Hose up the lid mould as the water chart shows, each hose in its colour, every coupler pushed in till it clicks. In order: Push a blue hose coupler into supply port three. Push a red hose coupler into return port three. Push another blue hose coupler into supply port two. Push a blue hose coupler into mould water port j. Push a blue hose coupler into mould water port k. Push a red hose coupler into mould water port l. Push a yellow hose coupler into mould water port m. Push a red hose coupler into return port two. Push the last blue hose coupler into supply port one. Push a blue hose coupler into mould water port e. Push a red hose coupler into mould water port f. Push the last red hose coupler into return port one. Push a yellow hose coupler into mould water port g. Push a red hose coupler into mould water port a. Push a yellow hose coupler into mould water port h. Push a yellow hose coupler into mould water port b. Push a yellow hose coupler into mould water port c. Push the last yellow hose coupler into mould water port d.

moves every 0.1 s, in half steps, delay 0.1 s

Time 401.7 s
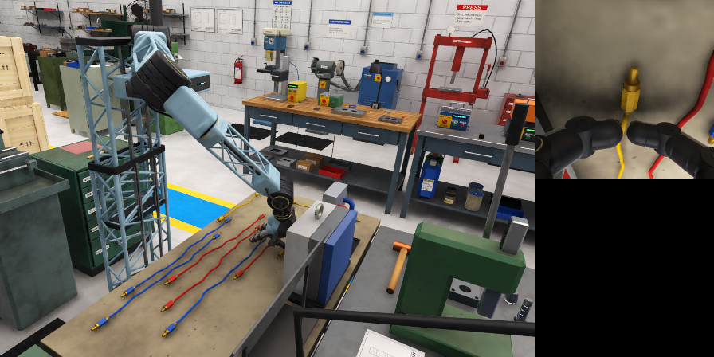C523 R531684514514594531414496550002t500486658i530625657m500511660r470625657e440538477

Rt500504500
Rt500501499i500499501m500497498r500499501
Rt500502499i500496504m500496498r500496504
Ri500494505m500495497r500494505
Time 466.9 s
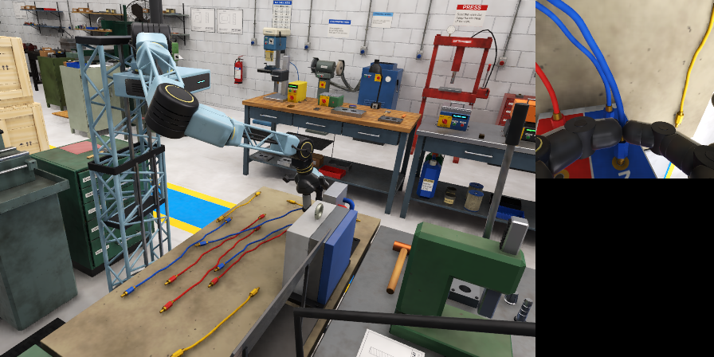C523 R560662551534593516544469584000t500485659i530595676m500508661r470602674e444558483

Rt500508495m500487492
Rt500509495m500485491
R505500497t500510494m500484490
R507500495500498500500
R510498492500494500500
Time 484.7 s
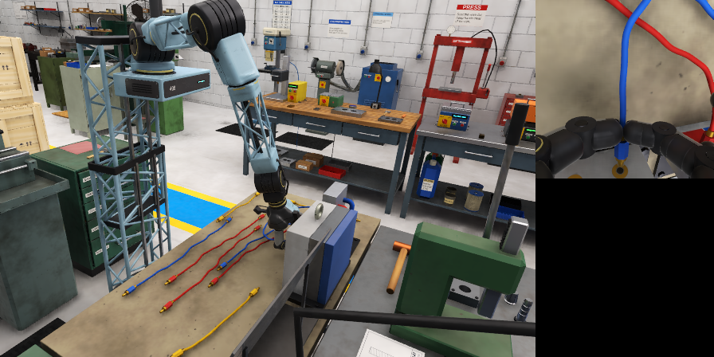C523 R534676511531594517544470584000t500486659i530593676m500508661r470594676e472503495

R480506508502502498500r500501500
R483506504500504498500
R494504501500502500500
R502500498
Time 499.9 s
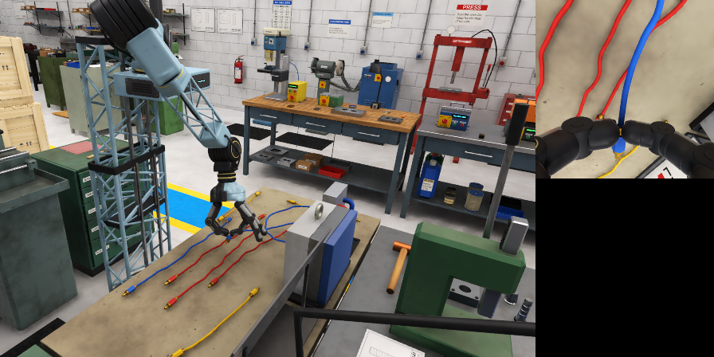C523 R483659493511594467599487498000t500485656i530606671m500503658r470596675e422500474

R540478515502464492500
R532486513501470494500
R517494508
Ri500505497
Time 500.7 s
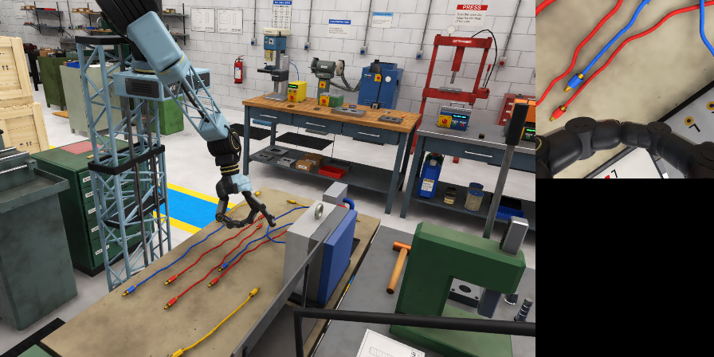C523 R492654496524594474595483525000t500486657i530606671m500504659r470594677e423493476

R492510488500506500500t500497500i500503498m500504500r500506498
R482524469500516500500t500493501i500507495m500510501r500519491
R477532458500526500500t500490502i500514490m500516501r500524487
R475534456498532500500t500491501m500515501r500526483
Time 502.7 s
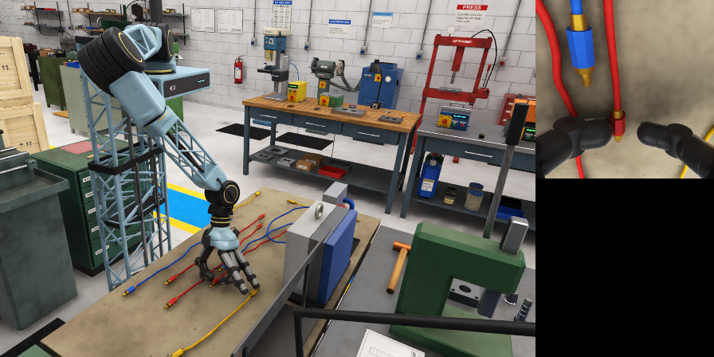C523 R475685465497593463585483450022t500476658i530625657m500522660r470625657e414526471

R528500486500492500500
R530500484498492498500
R527504488498494500500
R527498488498494500500
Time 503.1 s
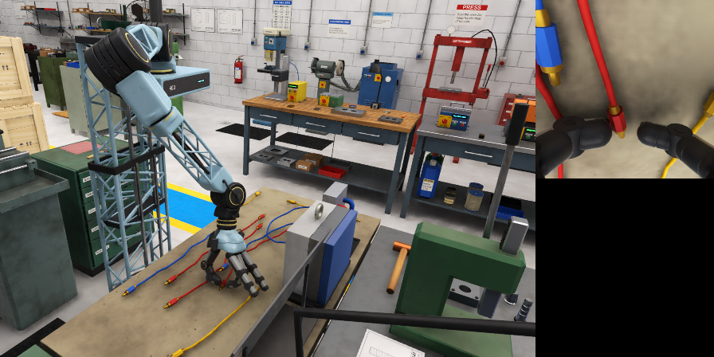C523 R481685462499593463588483455022t500476658i530625657m500522660r470625657e417526471

R519498490
R507498495500498498500
hold
hold
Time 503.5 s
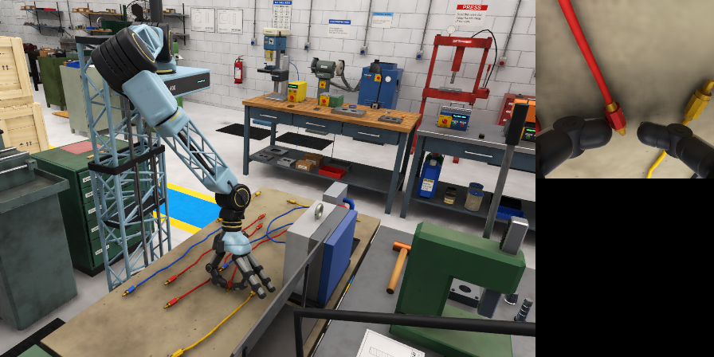C523 R485685460500593462589483458022t500476658i530625657m500522660r470625657e420526472

R497476505m500499500
R495454511502500502500t500501500i500499500m500498499r500499501
R493448533503502505500t500503499i500497503m500495498r500497503
R495456560503504507500t500501500i500500499m500499500r500499500e508464502
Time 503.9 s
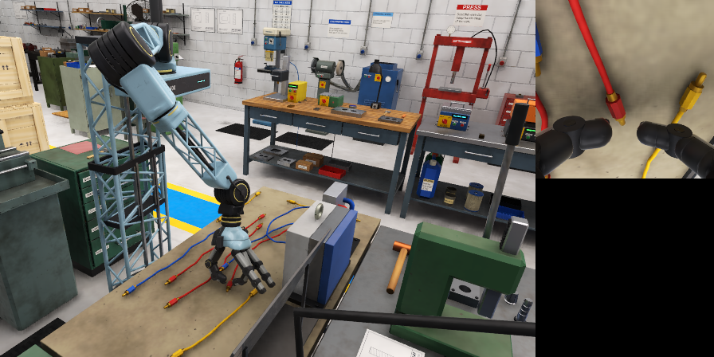C523 R484680461500593462589483458022t500476658i530624657m500521660r470625657e419521472

R495468579504504509500r500500499e521478505
R495478587506504512500m500502501r500502498e535488508
R497484587506504512500i500505496e539496509
R497486579504504509500i500505496e535498508
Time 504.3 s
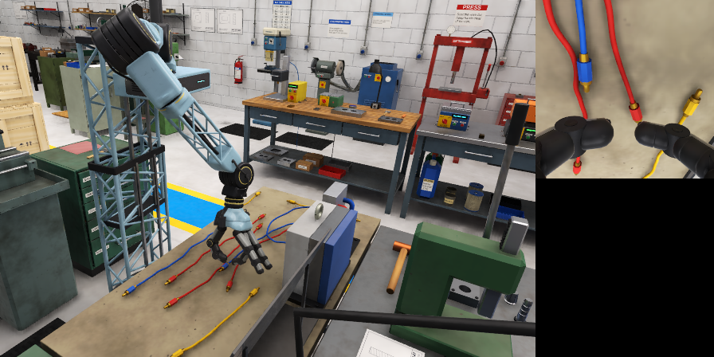C523 R483672476494594465589489455019t500477658i530620661m500520660r470624657e423515472

R497488567503502507500e529500507
R496492554503502505500e520502504
R497496532e510502502
hold
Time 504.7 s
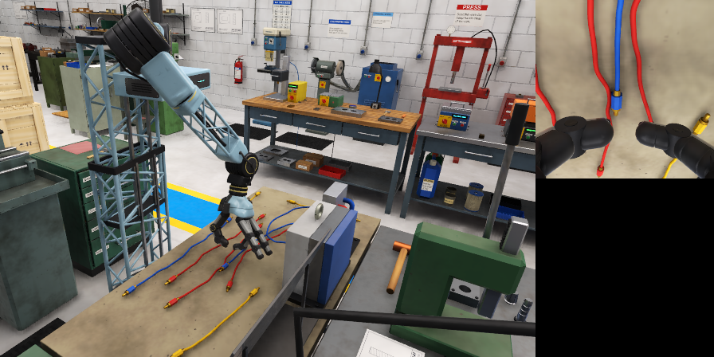C523 R482670491489594467588494453020t500477658i530625657m500520660r470625657e429515474

hold
hold
R491518484500498500500
R481538467500496500500
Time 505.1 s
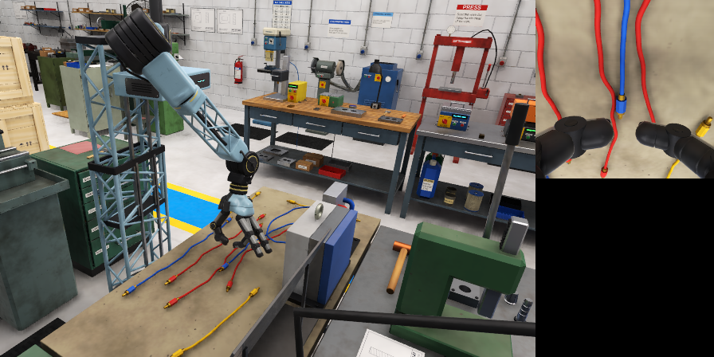C523 R482670493488594468588495453020t500477658i530625657m500520660r470625657e429515474

R477552464500496500500
R483554474500496500500e489540495
R492546488500498500500e492538498
R498534498e498530500
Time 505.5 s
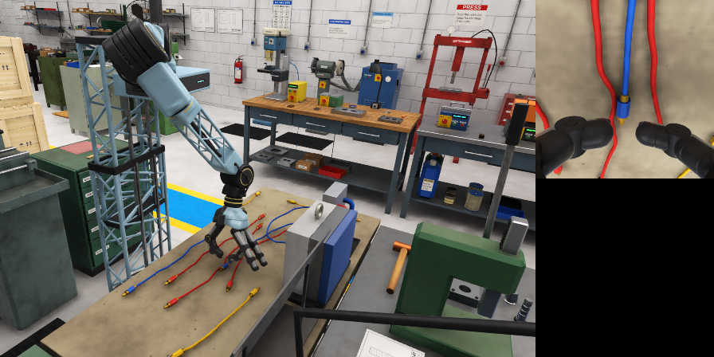C523 R478680486489594467589495455020t500477658i530625657m500520660r470625657e427522473

R510518494500496500500
R516508491500490500500
R521500488498488500500
R520500492498488500500
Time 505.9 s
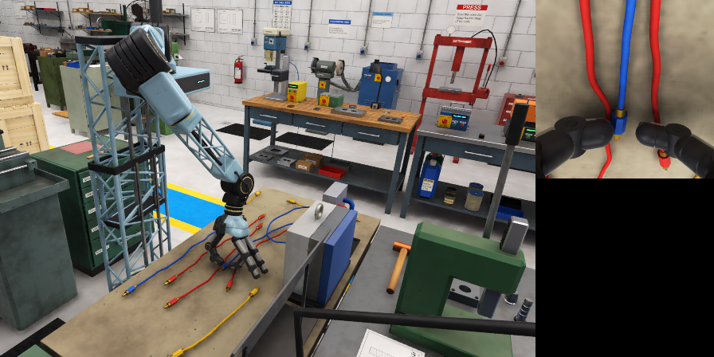C523 R480685484490594467591495458020t500477658i530625657m500520660r470625657e428526473

R514500509
R510502527
R507506524
R504510511
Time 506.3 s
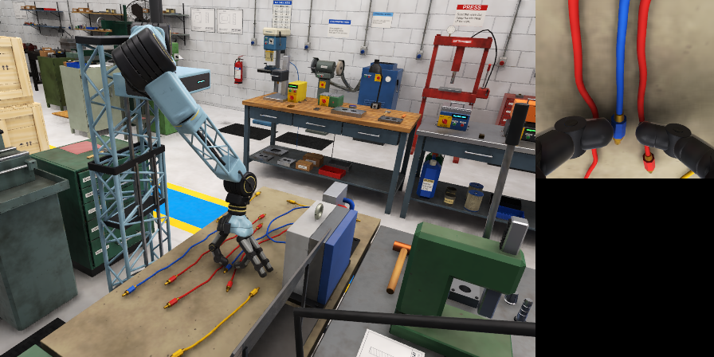C523 R483685486492594466593495463020t500477658i530625657m500520660r470625657e432526474

R501510504
R501510504
hold
hold
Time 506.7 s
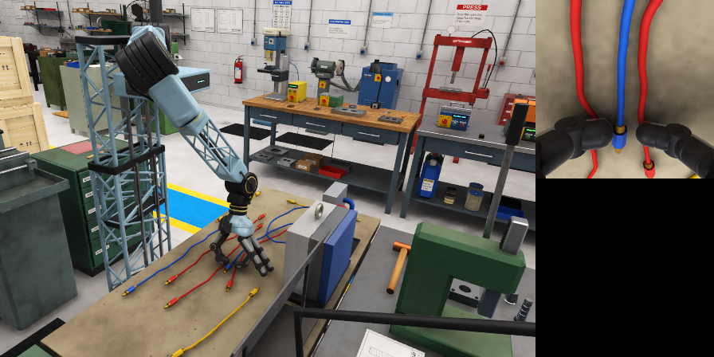C523 R484686488491594466593495463020t500477657i530625657m500520659r470625657e433527475

hold
R501506504m500501502
R501504504t500497502m500503502
Rt500492502m500508502e494508499
Rt500487502m500513502
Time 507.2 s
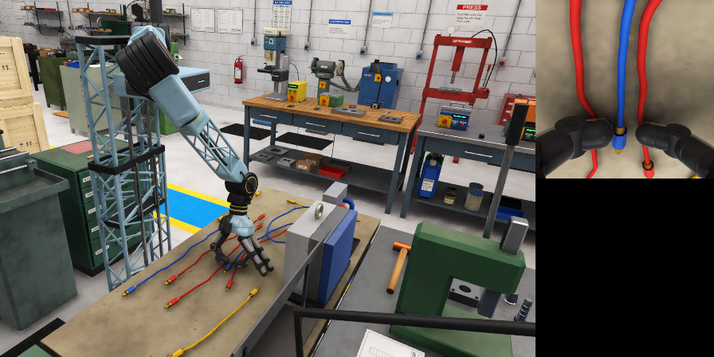C523 R484686488491594466593495463019t500478657i530625657m500520659r470625657e433527475

Rt500482503m500518502
Rt500480503m500520503
Rt500482502m500517502
Rt500485502m500513502
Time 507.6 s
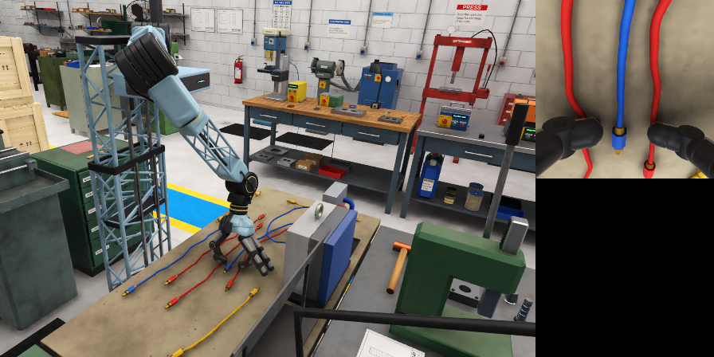C523 R484686488491594466593495463045t500466658i530625657m500534660r470625657e433528475

Rm500508502
Rt500494502m500504502
Rt500497503m500502503
R498506500500500498500t500499503m500500503
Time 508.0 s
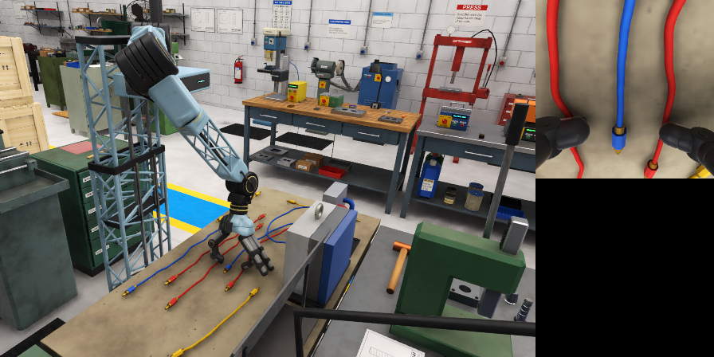C523 R484686488491594466593495463064t500455659i530625657m500543661r470625657e433527475

Rt500500502m500499502
R498506498t500501502m500497501
R500494500t500501502m500496501
R500482500t500502502m500495501
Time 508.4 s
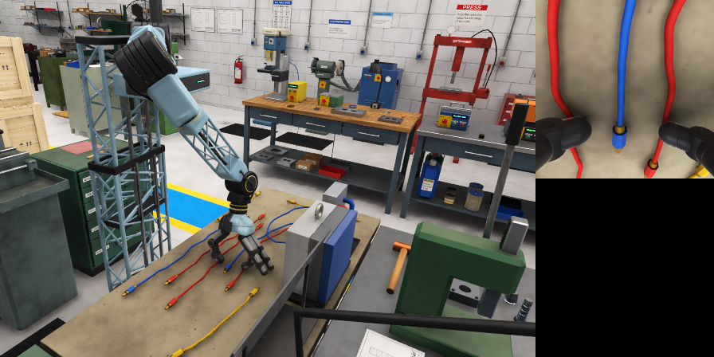C523 R484686488492594467593495463062t500457659i530625657m500542663r470625657e432527474

R497486503500496500500t500504500m500495499
R494498507500494500500t500505499
Rt500504498
Rm500499499
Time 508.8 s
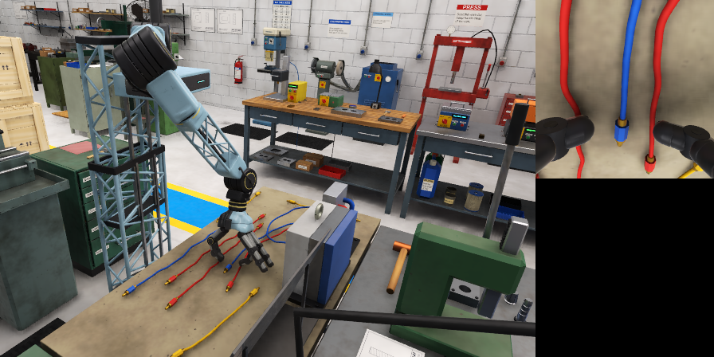C523 R483683489493594466594495465053t500460661i530625657m500537662r470625657e432525474

hold
R500500502t500502498m500496498
Rt500505499m500493498
Rt500508499m500490499
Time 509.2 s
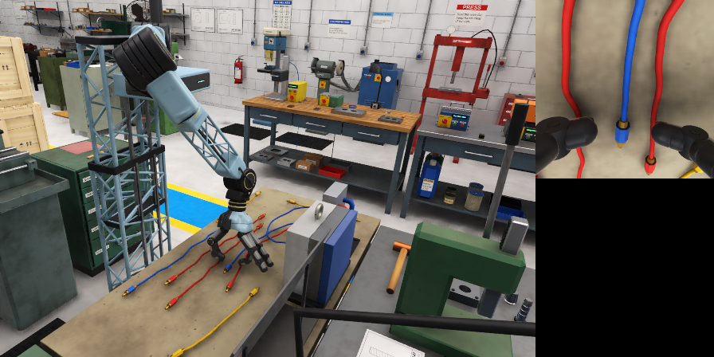C523 R483684489493594466594495466048t500463658i530625657m500534661r470625657e432525474

Rt500510500m500489499
Rt500508500m500495500
Rm500495500
Rm500496500
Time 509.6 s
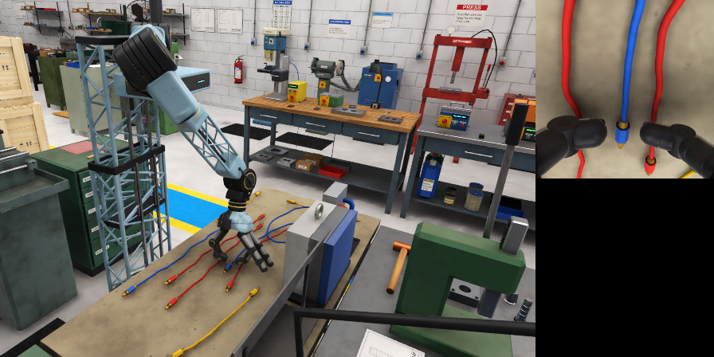C523 R483684489493594466594495466029t500472658i530625657m500524660r470625657e432525474

Rt500502500
Rt500503500m500498500
Rt500501500
Rt500501499i500499501m500496499r500498502
Rt500501500i500499500m500500501r500500501
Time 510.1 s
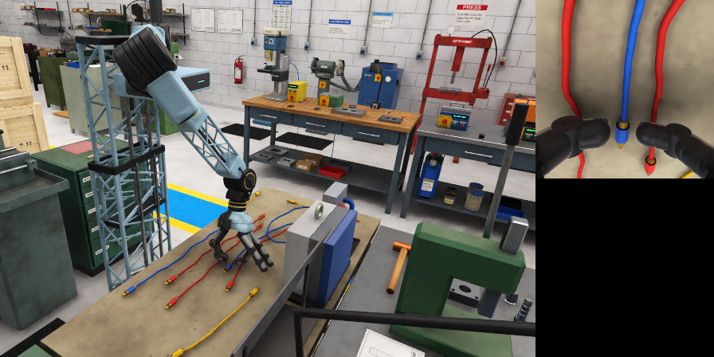C523 R483684489493594466594495466022t500475658i530625657m500521660r470625657e432525474

R500504500m500499500
R500510500t500502500i500501499m500502500
R500516500m500501500
R500516500r500501498
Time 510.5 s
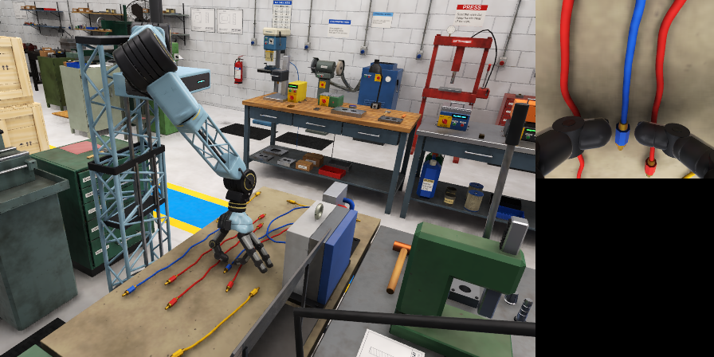C523 R483685489493594466594495466020t500476658i530624657m500519660r470624658e432526474

R500512500t500501500
Ri500499501r500503497
R500504500r500503497
Rr500503497
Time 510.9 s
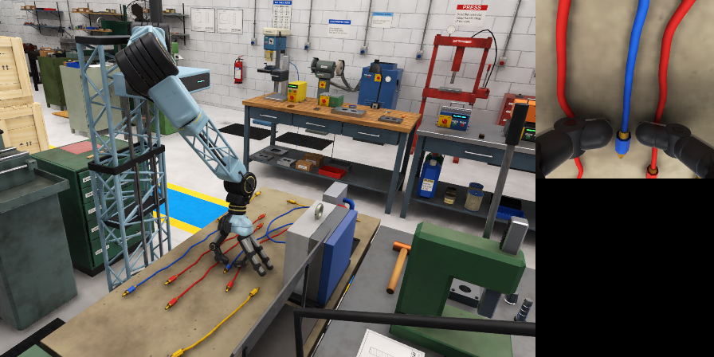C523 R483687489492594467594495466020t500477657i530625657m500520660r470621660e433528475

Rr500503497
Rr500503497
R502502500t500501501r500503497
Rt500503501m500497500r500505495
Rt500505500m500495500
Rt500505500
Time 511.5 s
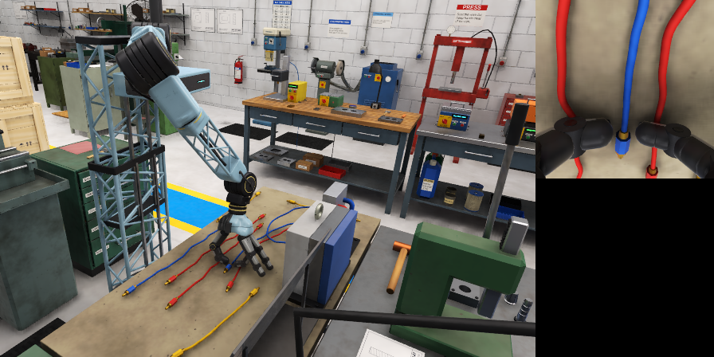C523 R483687489492594467594496466019t500477658i530625657m500520660r470619662e433527475

Rm500495500
Rt500504500m500495500
Rm500495500
Rt500504500m500495500
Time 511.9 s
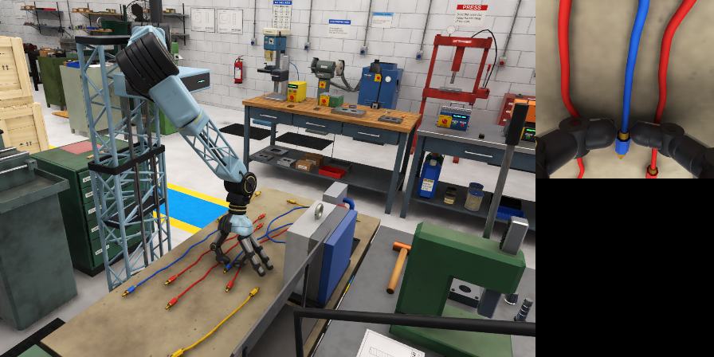C523 R484687490492594467594496466010t500481658i530625657m500514660r470619662e433527475

Rt500504500m500495500
Rt500504500m500495500
Rt500504500m500495500
Rt500502499i500499501m500496498r500505495
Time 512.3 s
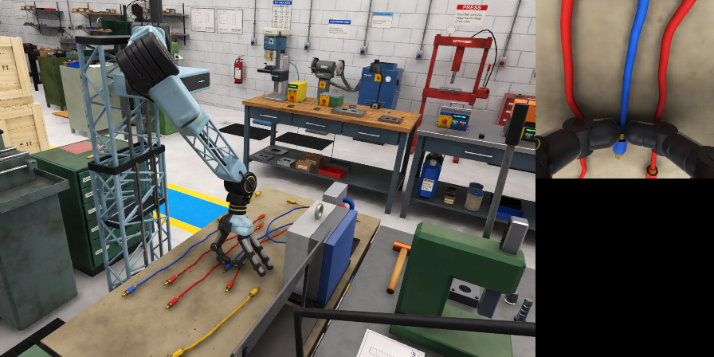C523 R484687490492594467594496466002t500484658i530625657m500509661r470619662e433528475

Rt500504498i500496504m500493496r500503498
Rt500505497i500494506m500492495r500500499
Rt500506497m500491495r500498501
Ri500494505r500496503
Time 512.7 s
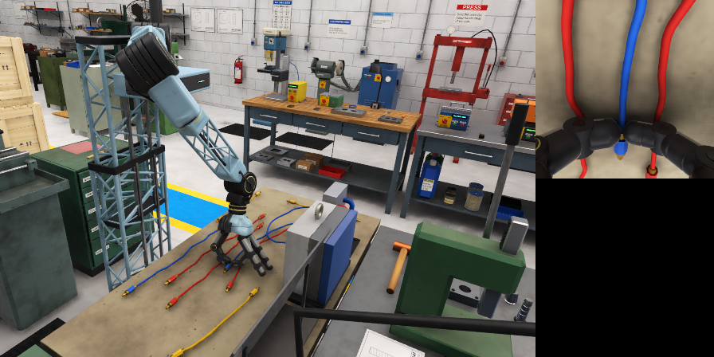C523 R484687489492594467594495466001t500484658i530622660m500508661r470620661e433528475

Rt500507497i500493506m500490494r500492506
Rt500507496i500492506m500489493
R500490500t500508496r500492505
R498470500500498500500m500488493r500493505
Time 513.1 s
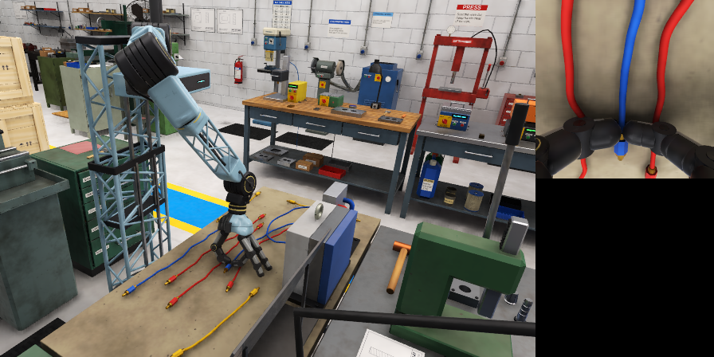C523 R484687489493594466594495466001t500484658i530619662m500508661r470613667e433528475

R498448500500490500500t500509495i500497502m500487492r500493504e485454495
R500430500500478498500i500501500r500492504
R502426500501468494500t500508496i500501499m500488493
R502432502501464494500t500508495i500501499m500487492r500493503
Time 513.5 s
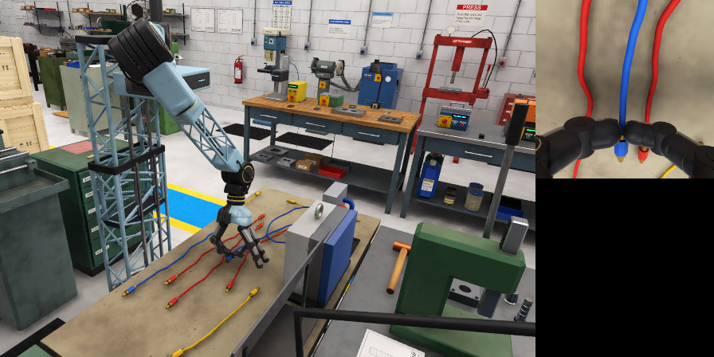C523 R484676489497594466596493474000t500485658i530608671m500508661r470604672e429518474

R505436505501464494500t500509495i500498501m500485491r500494503
R509442506504466493500t500510494i500495503m500484490
R516448510504466493500
R523454515504464493500i500495503r500498501
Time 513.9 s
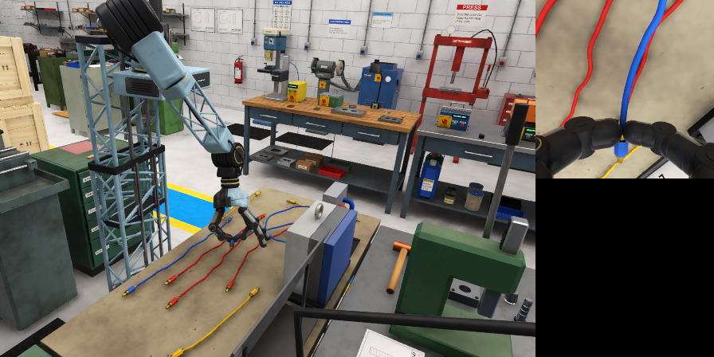C523 R486662490511594468599489500000t500485658i530607671m500508661r470597675e424502474

R531464519504464493500
R536474520503466495500
R540482523505466495500
R543490526506464493500
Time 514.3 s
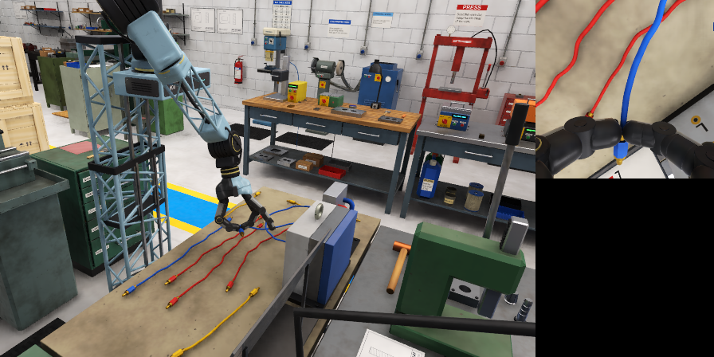C523 R492654494523594475595484526000t500485658i530603673m500508661r470595676e424492476

R544496524506464493500
R542502522507464495500
R545508520507464495500
R549512521507464495500
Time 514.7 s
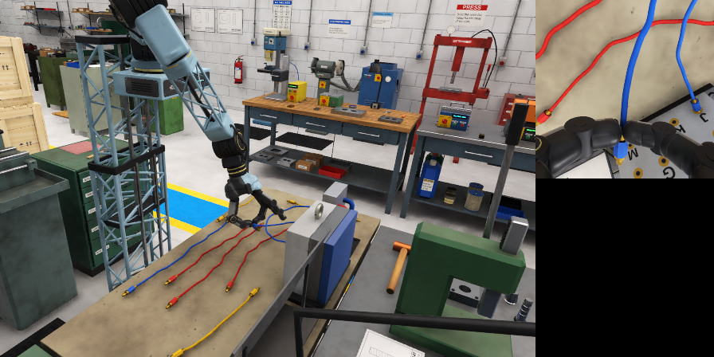C523 R502653500531594487584479550000t500485658i530602673m500508661r470595676e429489478

R546518516507466495500e537512510
R545528510507466495500e532522505
R542538503507464497500e541528507
R540546495507464497500e549532509
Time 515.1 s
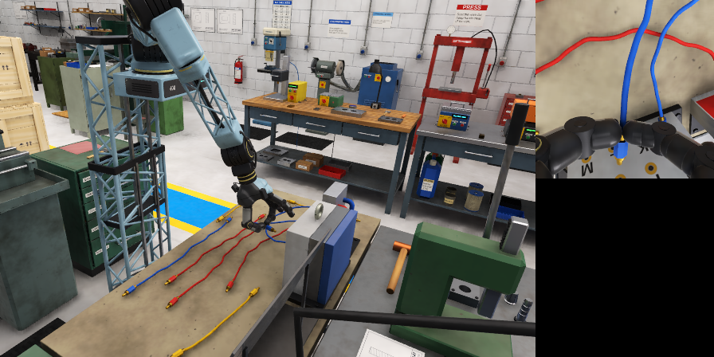C523 R513658504536593500567474570000t500485658i530602673m500508661r470595676e437492480

R537554490507468497500
R534560485506472499500
R530558484504480499500
R525548487
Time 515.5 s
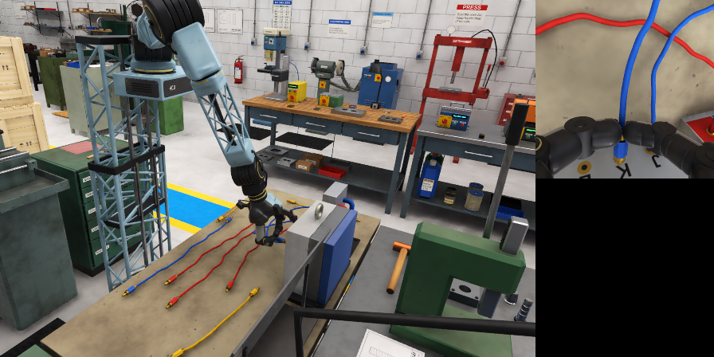C523 R521669502535593514547470583000t500485658i530602673m500508661r470595676e451499483

R514530491
R505512495
Rt500508495i500498501m500487492
Rt500506497m500491495r500499501
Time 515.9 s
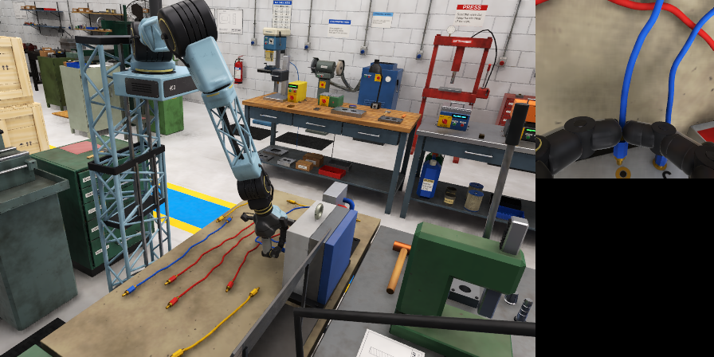C523 R525676500535592516544469584000t500485658i530602673m500508661r470595676e456506485

Rt500505498m500492496
R502500500r500499500
R508498500502498502500t500505497i500499500
R515496497501498504500
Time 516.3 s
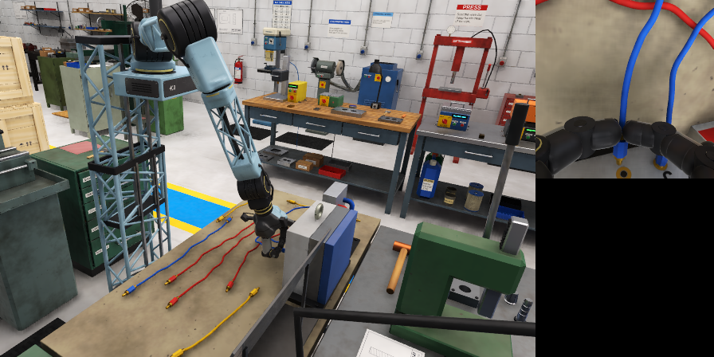C523 R525676500535592516544469584000t500485659i530601674m500508661r470594677e456506484

R517496496501500504500t500506497i500499500m500491495r500501500
R515496495501500504500t500505497i500497501m500492495
R515494495501498504500i500496502
R515496495i500496502e539492527
